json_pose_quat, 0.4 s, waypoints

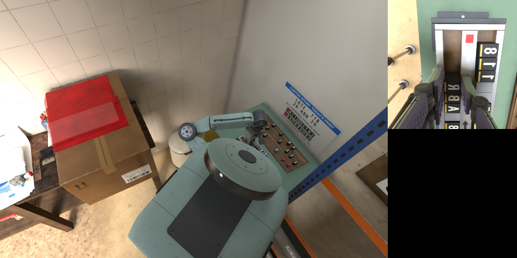R 524 83 123, 1 0 -100, 91 -42 1, 21. Base. Camera -184 -56 1209, 45 35 -82, 62 -79 0
{"arm": {"position": [0.524, 0.083, 0.123], "rotation": [0.001, 0.844, 0.537, 0.004], "gripper": 0.021}, "base": [0.000, 0.000, 0.000]}

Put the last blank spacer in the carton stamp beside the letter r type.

{"arm": {"position": [0.523, 0.081, 0.121], "rotation": [-0.001, 0.843, 0.537, 0.001], "gripper": 0.036}}
